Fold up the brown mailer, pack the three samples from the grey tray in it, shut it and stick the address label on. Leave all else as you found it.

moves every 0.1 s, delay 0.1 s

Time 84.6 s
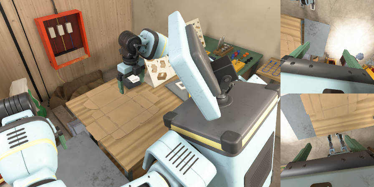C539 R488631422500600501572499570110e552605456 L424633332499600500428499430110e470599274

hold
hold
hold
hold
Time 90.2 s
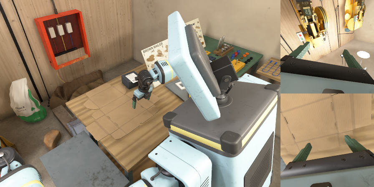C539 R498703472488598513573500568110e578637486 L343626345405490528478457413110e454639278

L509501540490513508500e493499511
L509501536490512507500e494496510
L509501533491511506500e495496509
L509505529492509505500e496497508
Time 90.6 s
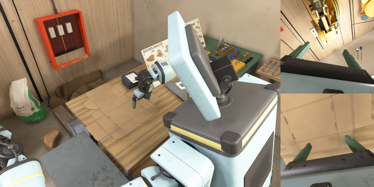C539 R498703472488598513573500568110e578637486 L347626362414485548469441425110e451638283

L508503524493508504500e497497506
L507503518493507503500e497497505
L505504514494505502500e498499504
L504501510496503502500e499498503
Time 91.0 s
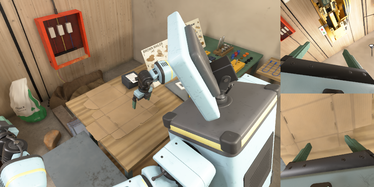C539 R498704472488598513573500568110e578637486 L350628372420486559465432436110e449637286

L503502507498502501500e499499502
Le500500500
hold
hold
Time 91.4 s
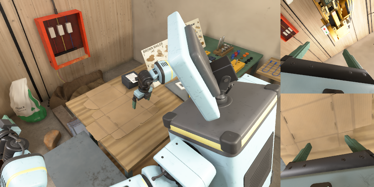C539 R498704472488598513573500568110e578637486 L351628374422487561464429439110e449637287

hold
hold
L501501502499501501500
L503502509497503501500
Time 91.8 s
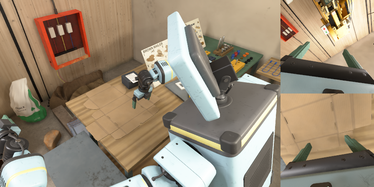C539 R498703472488598513573500568110e578637486 L351628374422487561464429439110e449637287

L507505521494505502500
L513508534490509505500
L519513545486513507500
L524518554482515508500
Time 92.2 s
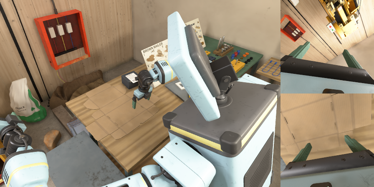C539 R498703472488598513573500568110e578637486 L355631385430491571462421452110e447637290

L532523562479518510500
L539528566476521512500
L545537566474524514500e491503536
L551542565472526516500e493506539
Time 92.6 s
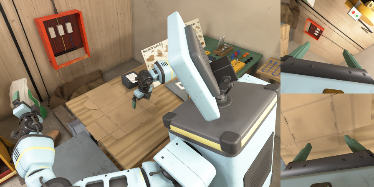C539 R498703472488598513573500568110e578637486 L370642413453509588469405493110e443636302

L556549561471527517500e494505543
L558551554471528518500e497503544
L560555546470529519500e499504546
L558554536470530519500e502504547
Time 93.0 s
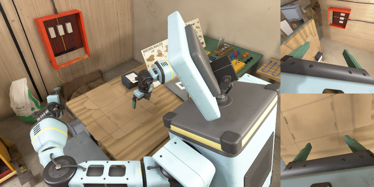C539 R498703472488598513573500568110e578637486 L394664439485542590502410543110e440638321

L554554527470530519500e505505547
L549549519471529519500e508505546
L545545512472527518500e510506544
L539539507474526517500e513505540
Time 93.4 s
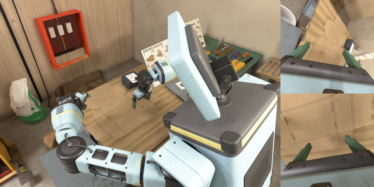C539 R498703472488598513573500568110e578637486 L417687451503577564550443565110e442641341

L533532502476524516500e514505538
L528525500478521514500e514504534
L523520498480518512500e514505531
L519516497482516511500e514505526
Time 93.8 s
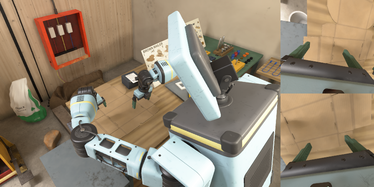C539 R498704472488598513573500568110e578637486 L431701452500595532581481556110e448643358

L515508498486513509500e512502521
L511507497489510507500e510502517
L507505498492507505500e508502512
L504502499495504503500e505501508
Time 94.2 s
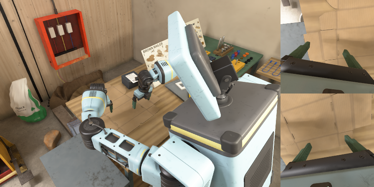C539 R498703473488598513573500568110e578637486 L437704451492599513591502542110e453644367

hold
hold
hold
hold
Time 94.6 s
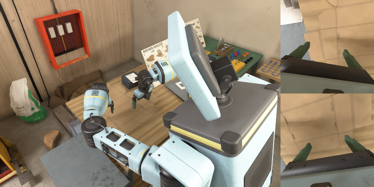C539 R498703472488598513573500568110e578637486 L438705450491599510592505540110e454645369

L494502487508497491460
L487503474516493482460
L482503467520491478460
L483502468521492478460
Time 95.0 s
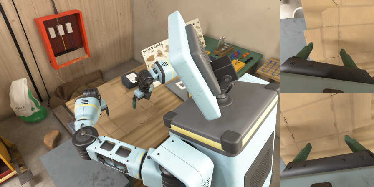C539 R498703473488598513573500568110e578637486 L434706443506597525588483545081e449648358

L484503470520492479460
L486504472519492479472
L489507475519493478500
L493511478519493478500
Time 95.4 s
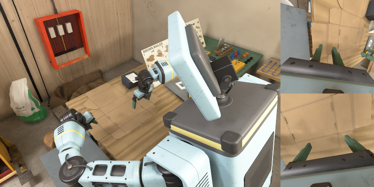C539 R498703473488598513573500568110e578637486 L428707430530579554571444543032e444658333

L497515482518492477500
L500518486518493476500
L503520489518494476500
L505522489517493477500
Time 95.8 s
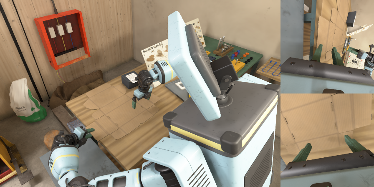C539 R498703472488598513573500568110e578637486 L427714423545547576541414529032e448671322

L504522489517493477500
L503520489516494478500
L502513493510496486500
hold
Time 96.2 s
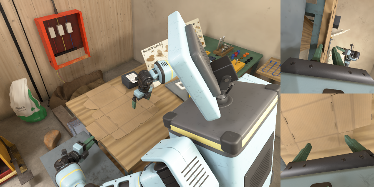C539 R498703472488598513573500568110e578637486 L428723418546512588509401509032e456686323

hold
hold
hold
hold
L503501506
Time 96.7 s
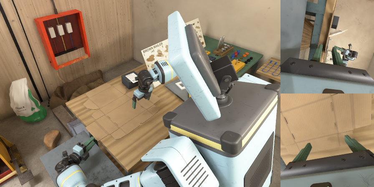C539 R498703472488598513573500568110e578637486 L428723418546510588508401507032e457687324

L506502511
L507502513
L506502512
L504501507
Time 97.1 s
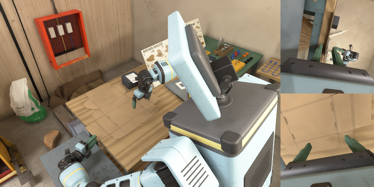C539 R498703472488598513573500568110e578637486 L430724422546510588508401507032e458688326

hold
hold
hold
L500500500500500500468
L500499500
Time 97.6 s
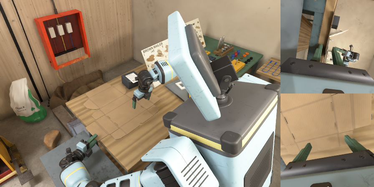C539 R498703472488598513573500568110e578637486 L431724423546510588508401508032e458688327

hold
L500499500
L500498500
hold
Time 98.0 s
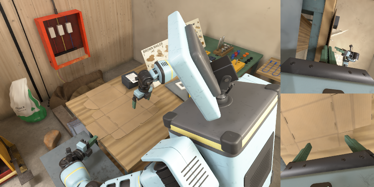C539 R498703472488598513573500568110e578637486 L431724423546510588508401507002e458688327

L502499497
L506499493
L511499487
L516499482
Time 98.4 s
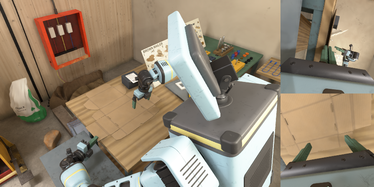C539 R498703473488598513573500568110e578637486 L433723421545510589508401508002e458688323

L521500478
L524500476
L524500474
L524499473
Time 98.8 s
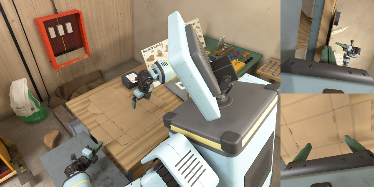C539 R498703472488598513573500568110e578637486 L442723412545510589508401508002e460689308

L524499474
L524500474
L524500474e505489472
L524500474
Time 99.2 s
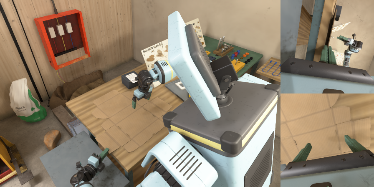C539 R498703472488598513573500568110e578637486 L453723400545511588508401508002e463686293

L524500475500501499500
L522500477
L517499482
L511499488
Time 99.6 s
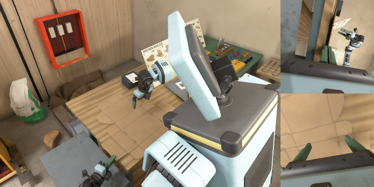C539 R498703472488598513573500568110e578637486 L463723390545510588507401508002e466681281

L505500495
hold
L500500500500501500500
hold
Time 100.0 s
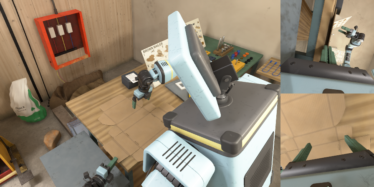C539 R498703472488598513573500568110e578637486 L465723388546510588507401507002e467679279

R499501501500500500480 L500500500500500500538
R492505504501500501500
R486509507502500502500 L499500499
R483511509502499502500 L495500496
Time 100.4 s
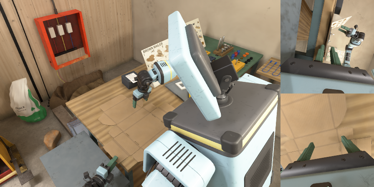C539 R495705474487598514573500568090e577638486 L465723388546510588508401507028e467679279

R482511509502499502500 L490498494499500501500
R483511509502500502500 L485493500495501504500
R483511508502500502500 L481488510490502509500
R484511509502500502500 L481485522486503513500e481482512
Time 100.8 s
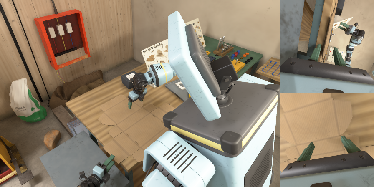C539 R488710477484597516572500569090e571641483 L459721387546517587512402513040e465676279

R484511508502499502500 L482483530483503515500e481489519
R485510508502499502500 L482483534482503516500e481495526
R485509508502500502500 L482484535482503517500e482501534
R484509508502500503500 L482487537482503517500e483503543
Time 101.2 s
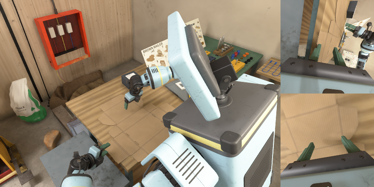C539 R481714481482597519572500570090e566644479 L451714401543548577535413535040e457671287

R484511508503499503500 L482494540481502517500e482501554
R486511507 L483500544481502517500
R491510505501500501500 L485505547481502516500
R496509503 L487509548481501515500
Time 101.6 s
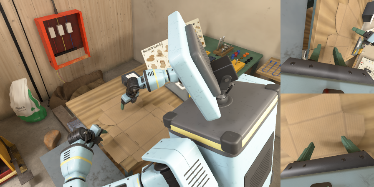C539 R474719484479595521571500570090e561648475 L444711419530576558555437554040e449672309

R499508501 L488511548482501515500
R500507500 L489511547483501515500
R500507500 L489511545483501514500
R500507500 L490511541484501513500
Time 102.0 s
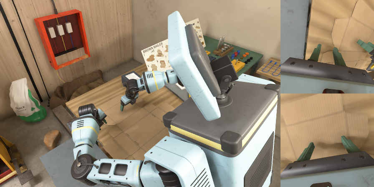C539 R474722484478595522571500570090e560650473 L438716440513593534566467567040e449668342

R500507500 L492512535487501511500
R500508500 L494515526490501508500
R500508500 L497518513495501505500
R500509499 L499519504
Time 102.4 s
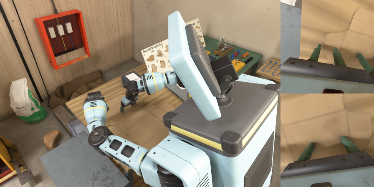C539 R474725485479595522571500570090e560651473 L435720454499599516570489570040e459661371

R500509499 L499515500500500500500
hold
hold
L501502503
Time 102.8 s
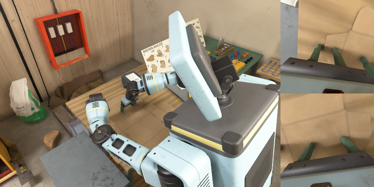C539 R474725485478595523571500570089e559652472 L435724454498599516571490570040e462662373

L504502506
L507502509
L508502509
L505502506
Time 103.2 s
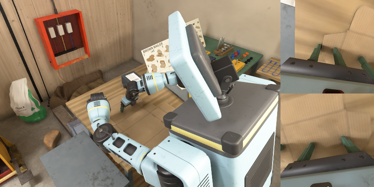C539 R474725485478595523571499570089e560652472 L437724455498599515571491570041e463662375

hold
hold
L503500504
L503497505
L504493505
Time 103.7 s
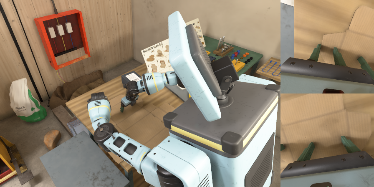C539 R474725485478595523571499570089e560652473 L437724456497599515570491570041e464662376

L504490505
L505489506
L506488507
L508487508
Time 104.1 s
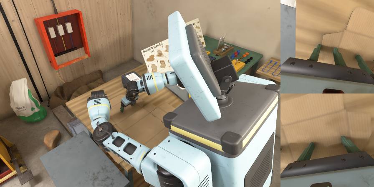C539 R474725485479595523572499570089e560652473 L437721456497599515570491570041e463660376

L508488509
L507494508
hold
hold
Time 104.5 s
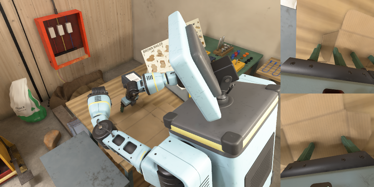C539 R474725485478595523572499570089e560652473 L438715458497599515570491570041e463658376

L497502498504501497500
L491504492507501496500
R500509499 L489511490508499496500
L492515493508499496500
